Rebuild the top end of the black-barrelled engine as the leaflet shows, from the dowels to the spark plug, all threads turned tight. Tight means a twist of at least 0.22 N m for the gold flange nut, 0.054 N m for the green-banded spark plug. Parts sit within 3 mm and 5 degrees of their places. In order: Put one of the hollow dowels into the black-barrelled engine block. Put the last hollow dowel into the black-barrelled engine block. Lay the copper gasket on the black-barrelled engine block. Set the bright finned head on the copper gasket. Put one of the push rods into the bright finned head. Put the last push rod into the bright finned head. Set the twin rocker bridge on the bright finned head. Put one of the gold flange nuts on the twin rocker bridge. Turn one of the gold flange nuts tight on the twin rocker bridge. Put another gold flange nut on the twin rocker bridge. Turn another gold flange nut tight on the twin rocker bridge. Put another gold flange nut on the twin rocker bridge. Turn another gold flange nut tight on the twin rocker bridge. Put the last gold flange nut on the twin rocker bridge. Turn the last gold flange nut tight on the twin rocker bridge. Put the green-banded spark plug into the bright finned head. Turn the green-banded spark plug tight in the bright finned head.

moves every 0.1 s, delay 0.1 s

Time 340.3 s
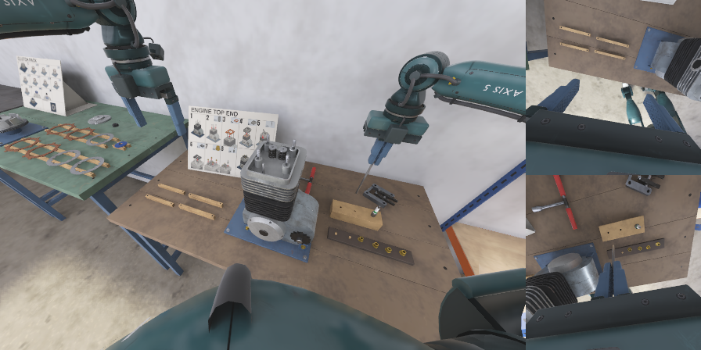C543 R573573343498600500593501464004e617522282 L438551347500600500594500465110e400501282 E493543

R466444491500501500500
R465446491e478469510
R463446490
R461448489
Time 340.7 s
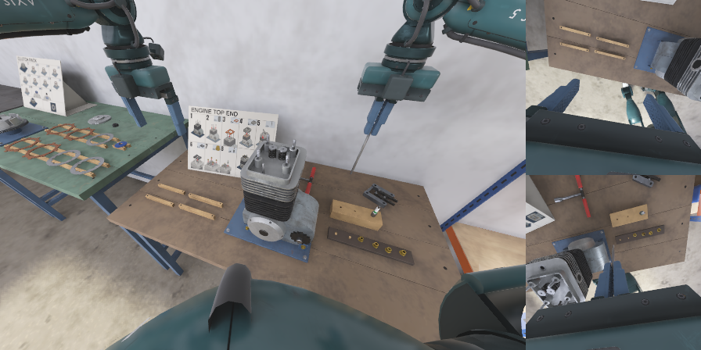C543 R558548339498600500593502463004e609510287 L438551347500600500594500465110e400501282 E493543

R458451488
R454455487e462464504
R449460486e458463500
R445474485500500500500e458472503
